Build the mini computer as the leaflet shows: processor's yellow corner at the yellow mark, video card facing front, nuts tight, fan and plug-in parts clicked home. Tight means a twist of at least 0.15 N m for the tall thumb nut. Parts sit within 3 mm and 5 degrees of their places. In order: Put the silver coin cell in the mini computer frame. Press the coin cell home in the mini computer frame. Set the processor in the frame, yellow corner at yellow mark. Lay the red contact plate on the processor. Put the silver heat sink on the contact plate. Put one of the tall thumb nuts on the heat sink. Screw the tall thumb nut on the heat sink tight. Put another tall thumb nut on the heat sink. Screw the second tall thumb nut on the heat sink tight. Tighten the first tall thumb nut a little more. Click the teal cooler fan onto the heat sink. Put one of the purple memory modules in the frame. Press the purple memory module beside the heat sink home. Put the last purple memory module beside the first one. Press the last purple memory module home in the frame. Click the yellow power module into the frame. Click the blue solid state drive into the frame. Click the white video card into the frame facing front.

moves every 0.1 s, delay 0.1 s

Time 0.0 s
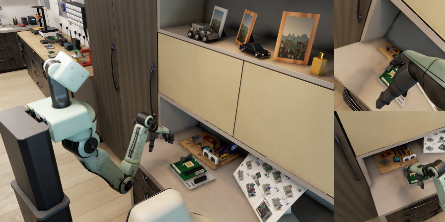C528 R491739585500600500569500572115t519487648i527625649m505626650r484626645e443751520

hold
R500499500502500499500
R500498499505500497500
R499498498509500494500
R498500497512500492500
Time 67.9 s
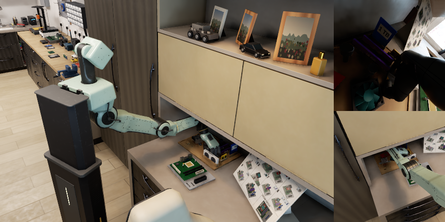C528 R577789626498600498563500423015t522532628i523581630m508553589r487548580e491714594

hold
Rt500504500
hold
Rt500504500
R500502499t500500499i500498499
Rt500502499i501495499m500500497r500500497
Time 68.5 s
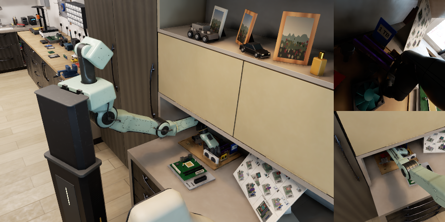C528 R577789626498600498564499423014t522534629i523582631m508553589r487548580e491714594

Rm500500496r500500496
hold
Rt500504499m500500496r500500497
Rm500500496r500500497
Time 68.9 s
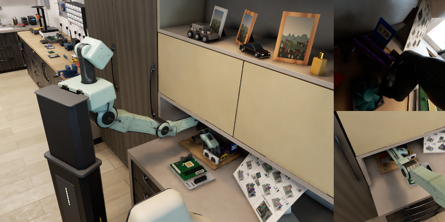C528 R577789626498600498563499423014t522533629i523581630m508553585r487548576e491714594

hold
Rm500500496r500501497
R500502500499500499500
R499501500498500498500m500500496r500501497
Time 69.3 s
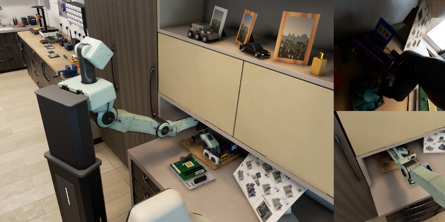C528 R577789626498600498563499423014t522533629i523581630m508553581r487549573e491714594

hold
R500501500499500499500i500496499m500501497r500501497
hold
hold
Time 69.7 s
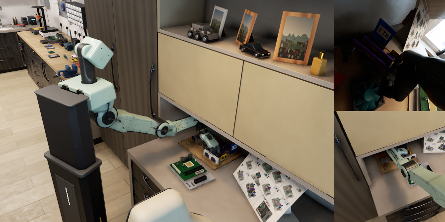C528 R577788626501600496563496423014t522534629i523580630m508553577r487550569e490714595

Rt501504499i501497499r499501499
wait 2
Ri500496499
R500500500
R500498500
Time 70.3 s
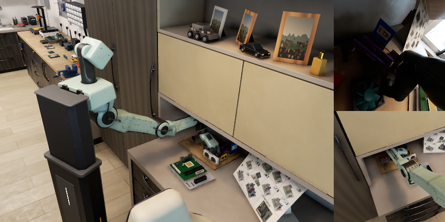C528 R577788626501600496563496423012t522535628i524579630m508554576r486551567e490714595

R500497500
hold
hold
hold
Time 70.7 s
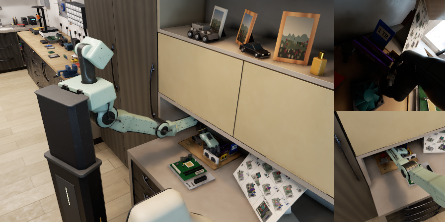C528 R577788626501600496563496423012t523535629i523578630m508554576r486551567e490714594

R500498500
R500494500
R499484500
R497475501500499499500
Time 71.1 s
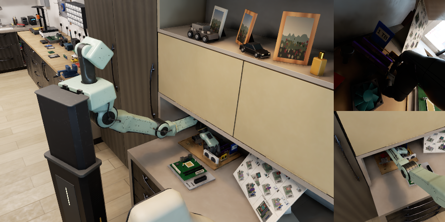C528 R577786626501600496563496423012t523535629i523578630m508554576r486551567e490715594

R493474505500495497500
R489477508500492496500
R487482509500491495500
R484490510500489494500t500505498i501496498
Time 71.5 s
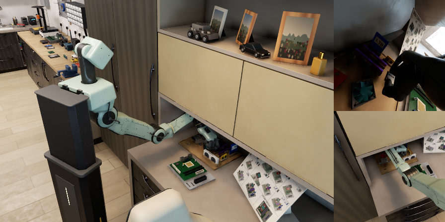C528 R573774629507600496570492429012t523535629i523578630m508554576r486551567e482726591

R481498512500486494500
R480504513499484495500
R480507513498483497500
R482509511498483499500
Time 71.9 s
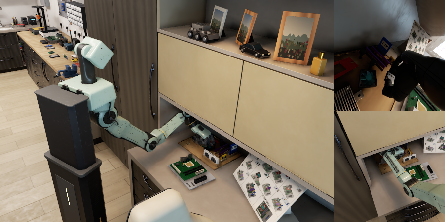C528 R566774634514599498582487445012t523535629i524579630m508554576r486551567e473735588

R484510509499483501500
R486512506499484504500
R489515504498485506500
R494519500498488507500
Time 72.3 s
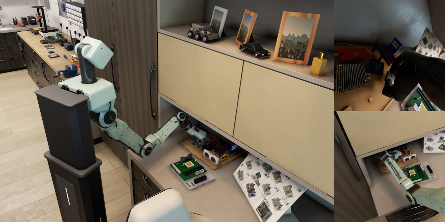C528 R559779637512599498594489468012t523535629i524579630m508554576r486551567e466742583

R497521496498490507500
R499519496499494505500
R500514498
R500507499
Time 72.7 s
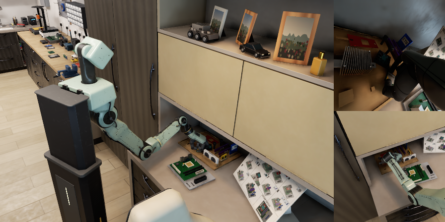C528 R558787636503600497598496480012t523535629i524579630m508554576r486551567e465744579

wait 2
Rt499503499i500497499
Rt500501500i500499500
Rt500499500i500501500
hold
Rt500498500i500502500
Rt500498500
Rt500498500i500503500
Rt500498500
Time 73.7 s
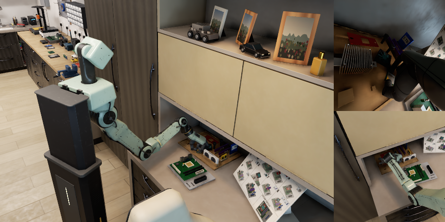C528 R558788636504600497598496479016t522533628i523582630m508554576r486551567e465744579

R500499500
R500494500
R500489500i499499500m500499503r500499503
R500492500t500499500m500498508r501498507
Rm500498509r501497508
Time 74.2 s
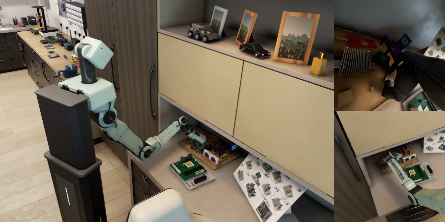C528 R558785636504600497598496479017t522531628i523582630m508552579r486550571e466744579

Rm500500507r500498507
Rm500501506r500499505
R500499500500499500500t500498500i500502500
R500497500500496500500r500500502
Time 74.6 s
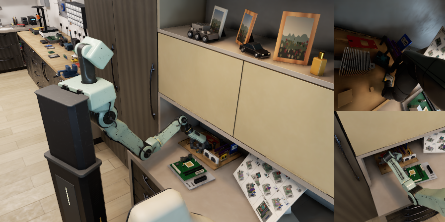C528 R558786636504600497598496480017t522531628i523582630m508552588r486548578e466744579

R501495500499492500500m500500501
R501494499499487500500
R500495499499484499500
R500496499499482499500
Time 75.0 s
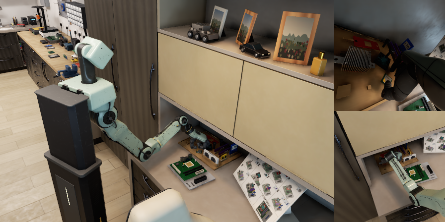C528 R558783636504600496600496495020t522529628i523583630m508552589r486548579e465745577

R501495499499482500500
R501496499499482501500
R500497499500482501500
R500498499500482500500
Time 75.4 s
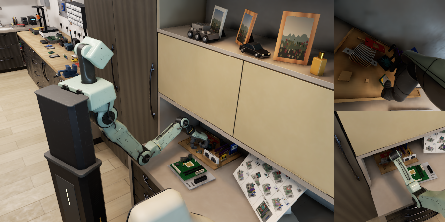C528 R558782636505600496597496522020t522529628i523584630m508552589r486548579e464748573

R500498499500483500500
R501498499500483501500
R501499499501482501500
R501499499501482501500
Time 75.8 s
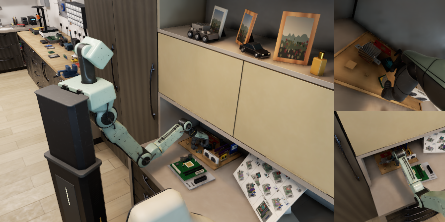C528 R559781635506600497586496551020t522529628i523584630m508552589r486548579e466749568

R500499499501482501500
R500498500501482501500
R501499499501483502500
R501500499501483502500
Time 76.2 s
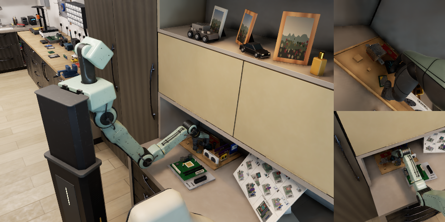C528 R559780635505600499571497570020t522529628i523584630m508552589r486548579e468748566

R500500499502482501500
R500499500502482501500
R501500500501482501500
R501500499501482501500
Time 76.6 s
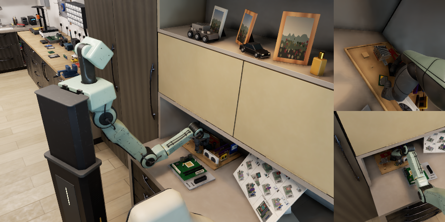C528 R559780635503600502550496587020t522529628i523584630m508552589r486548579e473746565

R500500499501483501500
R500500499500484501500
R500501500500486501500
R500505500500491500500
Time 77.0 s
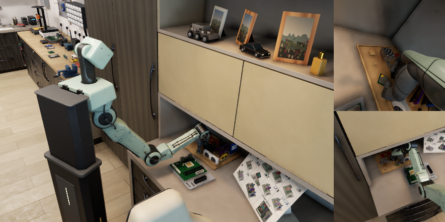C528 R559781635501600503524496597020t522529628i523584630m508552589r486548579e480741565

R500507500500496500500
R500505500
hold
R500500500
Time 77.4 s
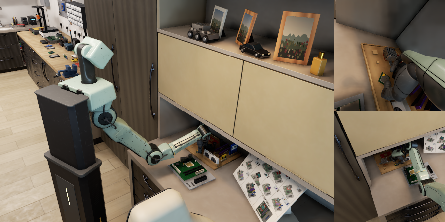C528 R559783635501600504520496598020t522529628i523584630m508552589r486548579e481741565

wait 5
R500507500500499500500
R499514500
R499514500501499500500
R500510500
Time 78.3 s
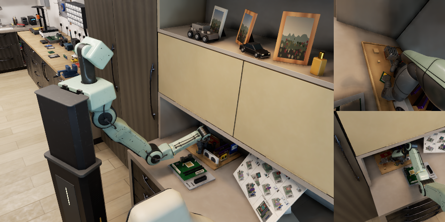C528 R559786635501600504519496598020t522529628i523584630m508552589r486548579e481741565

R500505500500500500500
hold
hold
hold
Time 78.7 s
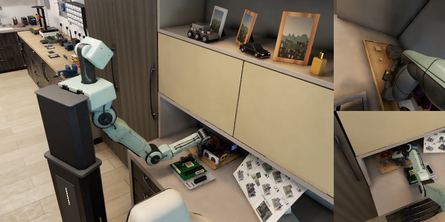C528 R559788635501600504519496598018t522531628i523582630m508552589r486548579e481741565

Rt500503500i500497500
Rt500501500i500499500
Rt500503499i500497499m500500497r500501498
Rt500501500i500498500m500500501r500500501
Rt500499500i500499500m500500501r500500501
Rt500502500i500497500m500500499r500500499
Rt500502500i500499500m500500501r501500500
Rt500501500i500499500m499500500r501500500
Ri500501500m500500501r500500501
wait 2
R500501500
R500502500
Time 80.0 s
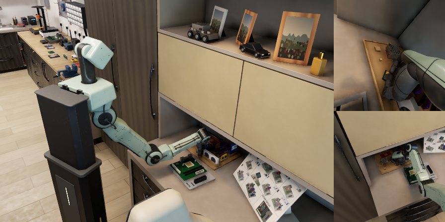C528 R559788635501600504519496598014t522533628i523580630m508552589r487548580e481741565

hold
Rt500501501
Ri500500501
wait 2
Rt500503500i500496500
Rt500504500i500495500
Rt500499500i501495500
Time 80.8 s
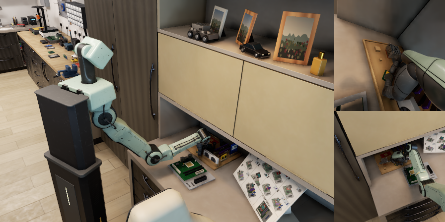C528 R559788635501600504519496598012t522534629i523578631m508552589r487548580e481741565

Rt500501499i500499499
Rt501503498i501497498m500500498r500500498
Rt500505498i500497498m500500496r500500496
Ri500495499
Rm500500496r500500496
Ri501495498m500500496r500500497
